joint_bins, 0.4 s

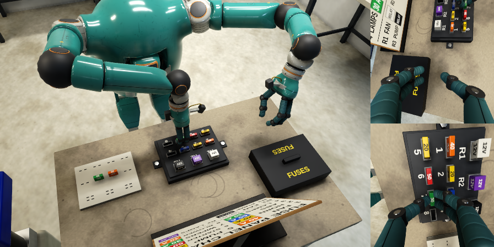R joints 132 38 -97 101 -76 70 -90, 455 25 60, 10 0 -100, 99 -6 10, 5, tips 0 -11 145, 12 10 147, -12 11 147. L joints 83 87 -41 98 -71 81 -146, 536 292 150, 21 -39 -90, -98 -5 -21, 32, tips 0 25 146, 12 -24 147, -12 -24 147. Torso joints 414. Base. Camera 948 -156 814, -57 23 -79, 35 94 1

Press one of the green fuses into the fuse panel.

134 133 128 130 134 130 124 22 128 124 129 128 132 128 128 132 128 129 128 128 128 128 128 128 65 128 128 128 128 128 128 128 128 128 127 128 128 128
